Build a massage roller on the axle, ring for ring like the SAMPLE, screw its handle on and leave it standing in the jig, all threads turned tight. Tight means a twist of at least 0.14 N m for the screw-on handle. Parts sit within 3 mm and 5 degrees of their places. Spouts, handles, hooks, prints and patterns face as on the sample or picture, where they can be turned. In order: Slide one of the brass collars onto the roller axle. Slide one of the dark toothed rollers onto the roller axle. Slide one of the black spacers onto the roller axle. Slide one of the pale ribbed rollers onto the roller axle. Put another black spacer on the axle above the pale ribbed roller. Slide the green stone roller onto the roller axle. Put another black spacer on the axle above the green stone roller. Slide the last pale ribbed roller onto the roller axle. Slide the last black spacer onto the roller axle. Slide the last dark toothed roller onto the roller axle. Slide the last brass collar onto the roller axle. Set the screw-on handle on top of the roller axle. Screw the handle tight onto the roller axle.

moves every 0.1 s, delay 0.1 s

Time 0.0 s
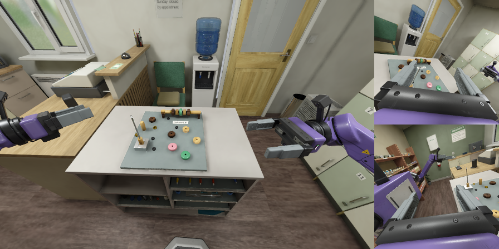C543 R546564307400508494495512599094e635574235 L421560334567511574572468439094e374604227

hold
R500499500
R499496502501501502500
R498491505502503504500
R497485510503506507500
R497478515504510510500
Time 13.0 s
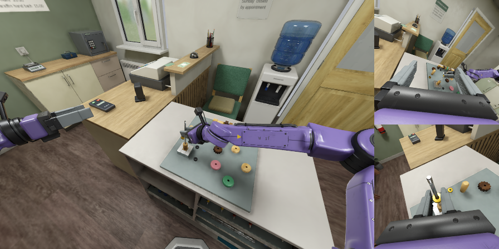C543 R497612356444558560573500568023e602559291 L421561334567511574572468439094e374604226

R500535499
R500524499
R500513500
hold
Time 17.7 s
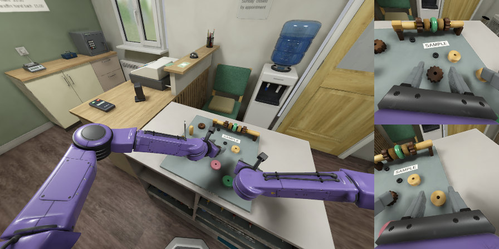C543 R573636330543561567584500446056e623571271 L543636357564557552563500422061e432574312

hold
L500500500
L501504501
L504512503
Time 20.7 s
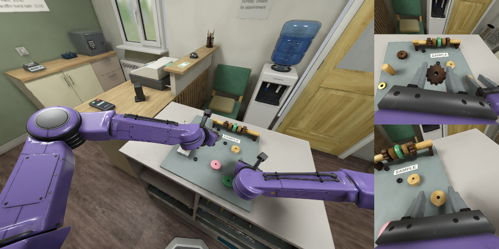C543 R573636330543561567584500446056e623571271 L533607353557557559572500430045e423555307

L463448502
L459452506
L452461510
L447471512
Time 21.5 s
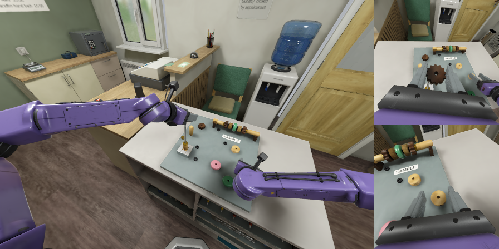C543 R573636330543561567584500446056e624571271 L503584357555557561574500433045e397547291

L494507501
hold
hold
hold
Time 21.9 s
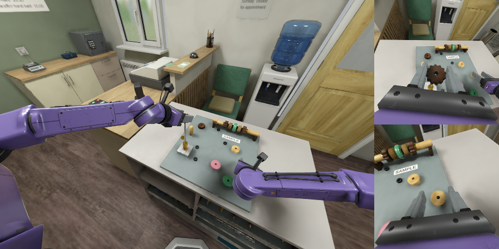C543 R573636330543561567584500446056e623571271 L500586357555557561574500433045e394549289

L500502499
L500504499
L501506499
L500507499
L500506499
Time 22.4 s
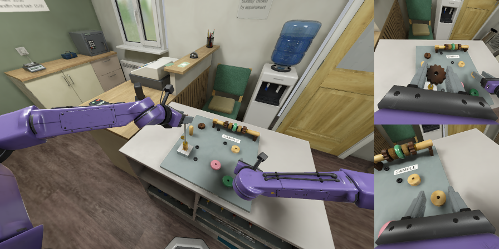C543 R573636330543561567584500446056e623571271 L500587357555557561574500433045e394549289

hold
hold
hold
L500513500
L500527500
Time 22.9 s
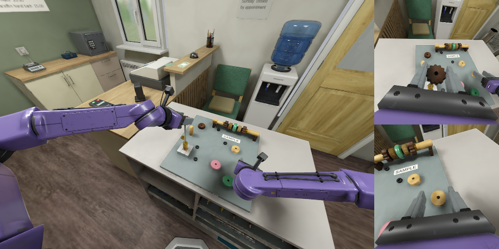C543 R573636330543561567584500446056e623571271 L500589357555557561574500433045e394550289

L500542500
L500551500
L500555500
L500556499
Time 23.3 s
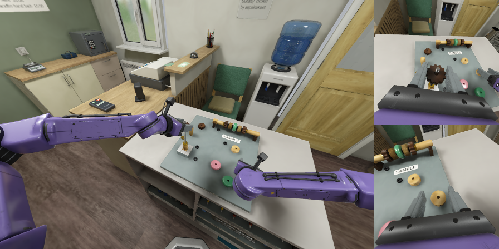C543 R573636330543561567584500446056e623571271 L500601357555557561574500433045e394554292

L500551499
L500544499
L500533500
L500523499
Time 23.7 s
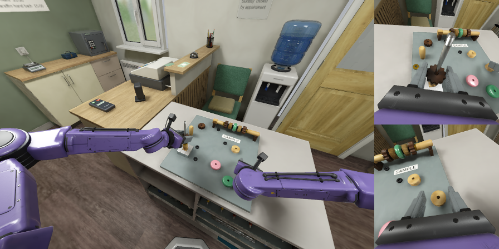C543 R573636330543561567584500446056e623571271 L500619357555557561574500433045e395564295

hold
hold
L499501500
hold
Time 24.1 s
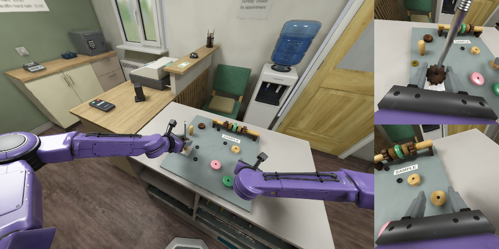C543 R573636330543561567584500446056e623571271 L500625357555557561574500433045e395567296

hold
L500501500499499500516
hold
hold
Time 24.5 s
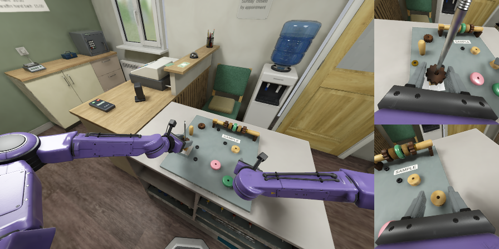C543 R573636330543561567584500446056e623571271 L500625357555557561574500433061e395567296

hold
L495498495
L486495485
L478493475
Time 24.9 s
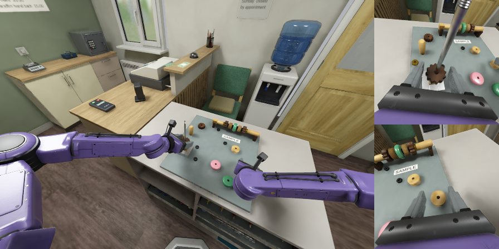C543 R573636330543561567584500446056e623571271 L499625356555557561575500434061e395567296

L474492469500499500500
L482496469500498500500
L496503474500495501500
L512511478500493501500
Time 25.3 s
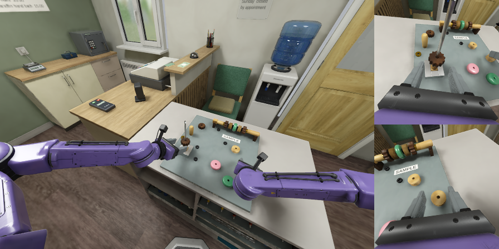C543 R573636330543561567584500446056e624571272 L492623346554557562576500435061e387567288

L524516479500490501500
L532521484500489500500
L538523492500487499500
L538525502500488499474
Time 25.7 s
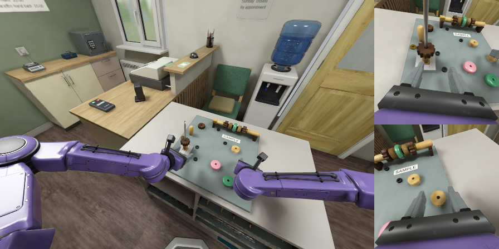C543 R573636330543561567584500446056e623571271 L500628340546558568583500444061e393569295

L533523508500490500500
L523518509500493500500
L512510505
hold
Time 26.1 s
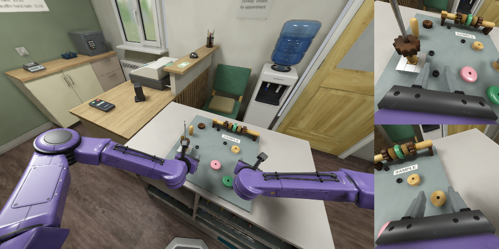C543 R572636330543561567584500446056e623571271 L510636342538558572589500454035e410574306

L500500500
hold
hold
hold
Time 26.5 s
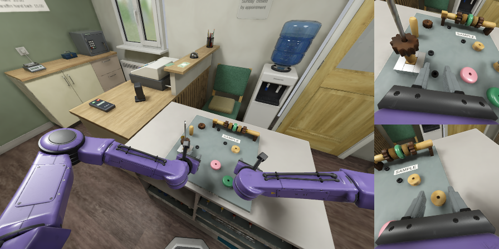C543 R573636330543561567584500446056e623571271 L511636342537558573589500454035e413574307

hold
hold
L502509503
L504517506
L504521506
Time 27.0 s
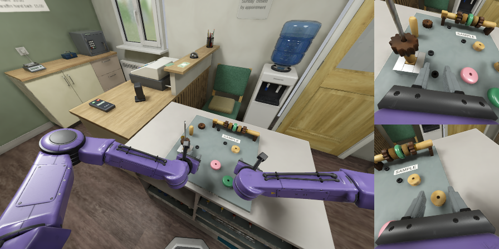C543 R573636330543561567584500446056e623571272 L512638343537558573589500454035e413575307

L503518505
L501511502
hold
hold
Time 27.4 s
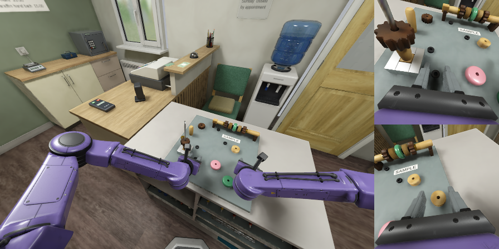C543 R573636330543561567584500446056e623571271 L513643344537558573589500454035e415578308

L500500500500500500465
hold
hold
hold
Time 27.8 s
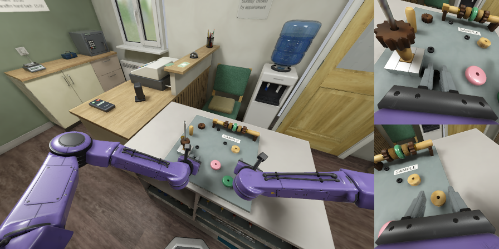C543 R573636330543561567584500446056e623571271 L513644344537558573589500454020e415579308

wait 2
L500484500500501500500
L500468499500502500500
L499449500500504500500
L498441500500506500500
